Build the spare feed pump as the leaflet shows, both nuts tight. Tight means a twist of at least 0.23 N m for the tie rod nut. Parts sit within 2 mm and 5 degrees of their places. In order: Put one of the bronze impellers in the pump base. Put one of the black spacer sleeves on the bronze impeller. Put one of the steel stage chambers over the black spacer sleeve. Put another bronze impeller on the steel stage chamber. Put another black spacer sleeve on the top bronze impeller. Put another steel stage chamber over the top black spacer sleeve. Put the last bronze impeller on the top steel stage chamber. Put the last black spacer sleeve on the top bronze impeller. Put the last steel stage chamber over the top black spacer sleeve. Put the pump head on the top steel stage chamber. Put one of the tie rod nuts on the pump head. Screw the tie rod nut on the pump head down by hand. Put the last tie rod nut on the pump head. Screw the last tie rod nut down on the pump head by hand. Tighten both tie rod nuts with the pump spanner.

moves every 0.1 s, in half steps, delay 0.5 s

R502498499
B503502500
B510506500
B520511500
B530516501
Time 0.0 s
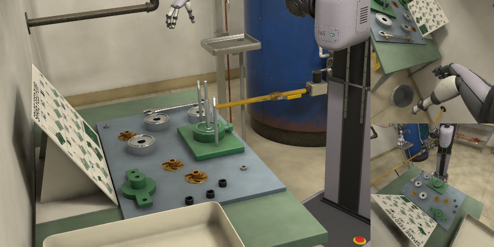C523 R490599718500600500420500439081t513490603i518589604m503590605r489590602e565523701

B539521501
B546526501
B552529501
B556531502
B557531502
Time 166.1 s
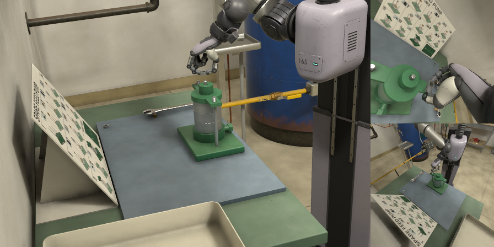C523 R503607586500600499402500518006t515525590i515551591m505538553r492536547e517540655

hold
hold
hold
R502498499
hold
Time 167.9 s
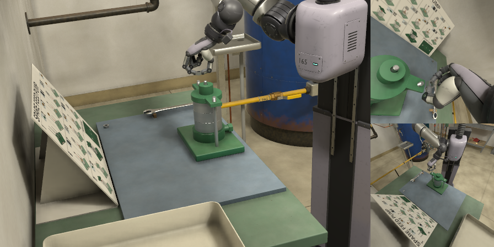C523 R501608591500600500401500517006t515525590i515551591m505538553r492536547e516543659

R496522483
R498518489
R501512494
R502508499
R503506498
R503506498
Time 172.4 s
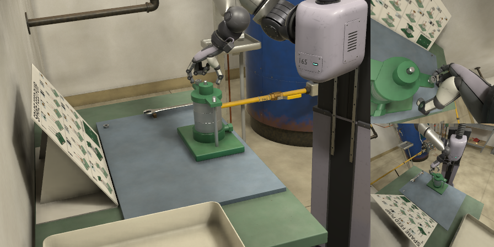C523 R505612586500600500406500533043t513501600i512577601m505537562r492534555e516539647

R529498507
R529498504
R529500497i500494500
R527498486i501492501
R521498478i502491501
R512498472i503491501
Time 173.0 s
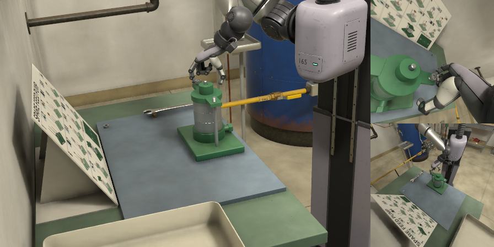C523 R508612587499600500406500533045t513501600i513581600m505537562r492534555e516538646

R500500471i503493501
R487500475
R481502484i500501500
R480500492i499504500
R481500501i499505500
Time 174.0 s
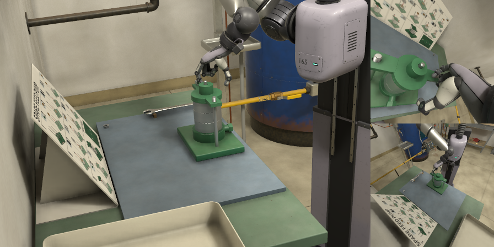C523 R510612582500600500406500533042t513501600i513574601m505537562r492534555e516536641

R521500520
R527498511i497497500
R529498500i498495501
R526498489i499493501
R520498479i501491502
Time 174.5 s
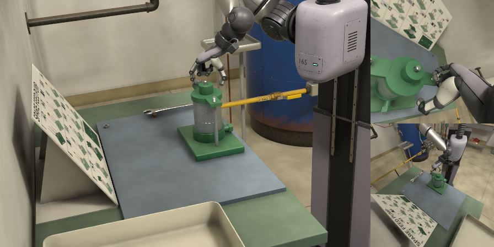C523 R508612585500600500405500533045t513501600i514581600m505537562r492534555e516537645

R514498474i502490502
R501498470i502490502
R490500468i503493501
R481502479
R478500493i501502500
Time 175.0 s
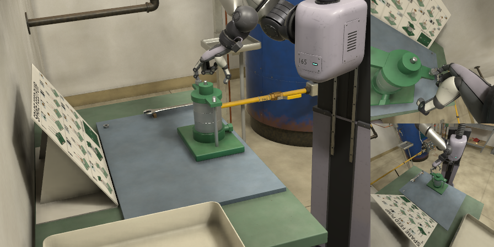C523 R512612587500600500406500534047t512501600i510584599m505537562r492534555e517536644

R481498504i500504499
R484498511i500506499
R487500516i499505499
R493500522i498505499
R503500525i498505499
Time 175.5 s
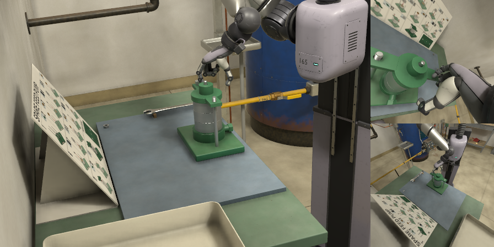C523 R511612582500600500406500533041t513501600i513573601m505537562r492534555e517536641

R513500525i497505500
R522498521
R527498511i497498500
R529498500i498495500
R528498488i499493501
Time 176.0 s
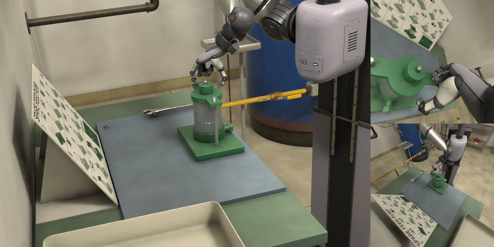C523 R507612584500600500405500533043t513501600i514577600m505537562r492534555e516537645

R521498481i501491501
R514498474i502490501
R501498470i503490501
R491500470
R482502481i502500500
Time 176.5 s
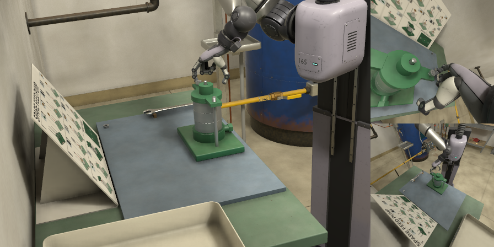C523 R511612587500600500406500533047t512501600i510584599m505537562r492534555e517536645

R478500493i501503500
R480498502i500504500
R482498510i499505500
R487500516i499504500
R494500523i498505500
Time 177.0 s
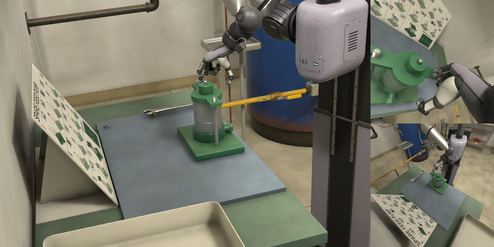C523 R512612583499600500406500533041t513501600i512574601m505537562r492534555e517536640

R504500527
R513500525i497505499
R521498520
R527498511i497497500
R529498497i498495500
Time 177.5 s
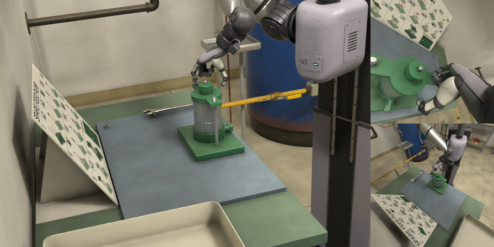C523 R508612583500600500406500533042t513501600i514575601m505537562r492534555e516537644

R528498488i499493501
R521498481i501491501
R514498474i502490501
R501498470i503490501
R490500471
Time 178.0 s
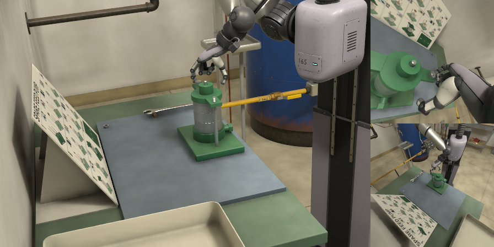C523 R510612587500600500406500533047t512501600i511585600m505537562r492534555e517537646

R482502481i502500500
R478500493i500503500
R481498504i500504500
R482498510i500505500
R487500516i499505500
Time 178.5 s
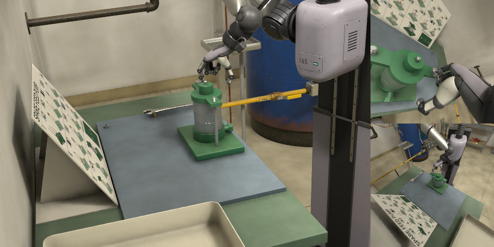C523 R512612584499600500406499534042t513501600i512574601m505537562r492534555e517535641

R491500523i499506500e494512526
R487500523i498506499
R483500521
R486500515i497502499
Ri499499500
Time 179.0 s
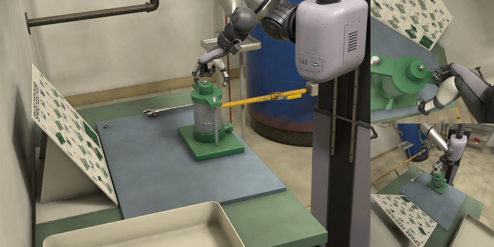C523 R508612583500600500406500533042t513501600i514574601m505537562r492534555e517536642

Ri500497500
hold
hold
hold
hold
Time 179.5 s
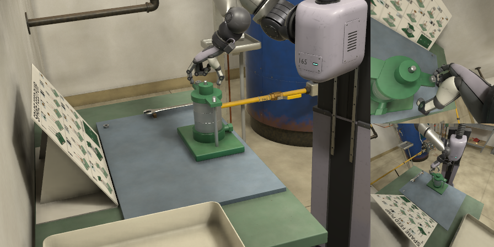C523 R505613587500600500406500533045t513501600i512581600m505537562r492534555e515539647

R502498499
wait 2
R508498497
R515498497
R523498501
R528498505
R529500507
R529500504i501498501
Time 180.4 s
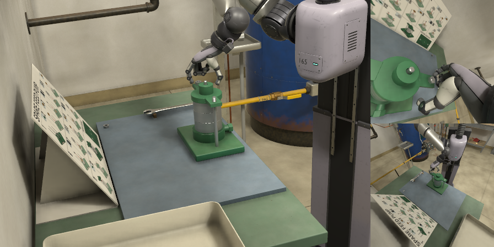C523 R505613587500600500406500533044t513501600i512578600m505537562r492534555e515539647

R528500495i501495501
R527498486i501493501
R520498479i501492501
R512500472i502491501
R500500471i503494501
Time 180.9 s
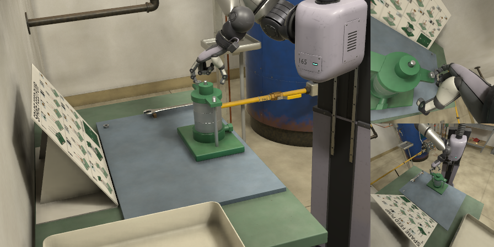C523 R509613588499600500406500533046t513501600i512582600m505537562r492534555e516537646

R489500474
R481500484i501502500
R480500492i499504500
R480498502
R480498509i499507499
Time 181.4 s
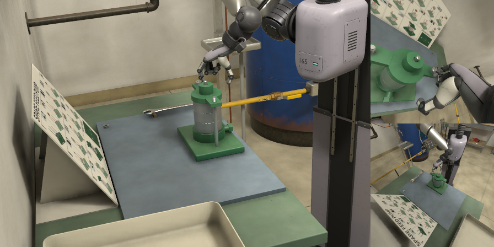C523 R513612584499600500406500534042t513501600i513574601m505537562r492534555e517536642

R484500519i499509499
R491500526i498510499
R502498528i497510499
R514498527
R522498519i496501499
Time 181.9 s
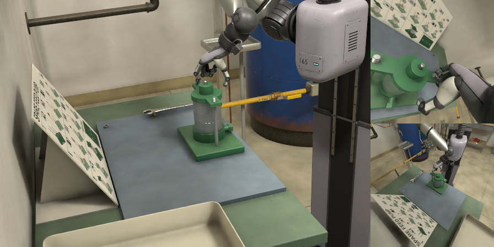C523 R509612582500600500406500533040t512501600i514571601m505537562r492534555e516537642

R526498509i498497500
R524500496i499496500
R523500487i501495501
R515500480i502495501
R509500474i502495501
